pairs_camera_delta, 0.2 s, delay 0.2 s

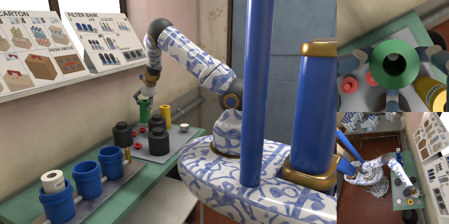R -127 -45 1347, -24 65 72, 97 16 18, 52, tips 0 -33 146, 30 20 146, -28 15 145. Base. Camera 541, -5 -94 -32

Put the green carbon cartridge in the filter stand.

position x=-21 y=-38 z=-87 rotation rx=-1.6 ry=-5.4 rz=-4.4 grip=-15 thumb thumb_x=+0 thumb_y=+20 thumb_z=-8 index index_x=-25 index_y=-20 index_z=-13 middle middle_x=+23 middle_y=-11 middle_z=-10 | base forward=+0 left=+0 turn_left=+0.0
